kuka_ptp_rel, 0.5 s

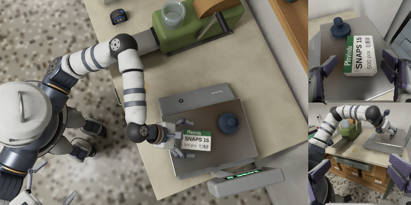R joints 158 83 100 141 141 48 8, 240 -93 1123, 31 89 -35, 92 -37 -12, 120. L joints 151 31 69 100 -107 -80 -93, 567 182 1019, 72 25 -64, 33 -94 0, 98. Torso joints 383. Camera 473 81 1958, -8 18 -98, 91 41 0

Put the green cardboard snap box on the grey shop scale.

R: PTP_REL {A1 -0.08, A2 0.11, A3 -0.05, A4 0.04, A5 0.03, A6 0.00, A7 -0.12}
L: PTP_REL {A1 5.18, A2 5.35, A3 10.42, A4 2.22, A5 -1.10, A6 -6.78, A7 -8.53}
